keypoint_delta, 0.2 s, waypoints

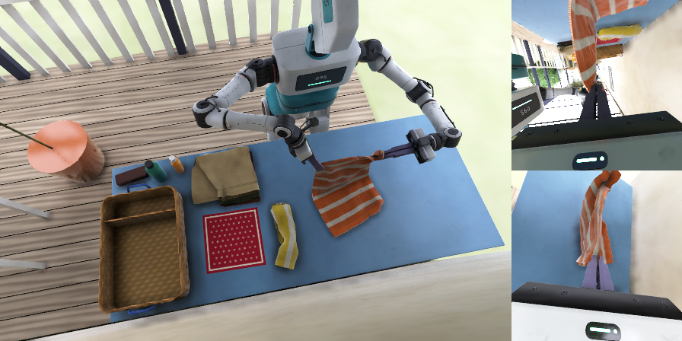R 217 1018 422, 56 79 -24, 15 -38 -91, 3. L 474 1017 467, -97 12 -21, 22 0 -98, 3. Base. Camera 1296, -3 93 37, 100 3 0

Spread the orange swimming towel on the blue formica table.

R484560545511495533510504540 L491556558496507517500507508 B500500500
